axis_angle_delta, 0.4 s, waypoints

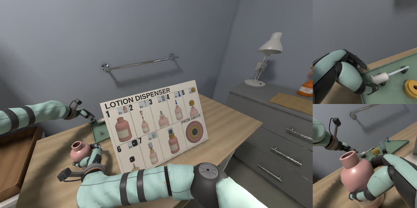R 461 347 63, 18 91 -36, 98 -19 1, 60, tips 13 4 104, 18 76 105, 4 76 105. L 683 448 59, 28 -56 -78, -74 -64 19, 27, tips 13 -12 104, 13 -66 105, 5 -37 62. Base. Camera 236 15 463, 83 12 -54, 13 -99 -3

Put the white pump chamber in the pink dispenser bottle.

right position: 0.0 0.0 0.0; gripper: 4.5; thumb: 0.4 4.7 -1.4; index: 0.0 -3.3 -0.6; middle: 0.1 -1.7 -0.3
left position: 0.5 -1.0 -3.1; gripper: 2.7; thumb: 0.0 0.0 0.0; middle: 0.0 0.0 -0.1
base: 0.0 0.0 0.0
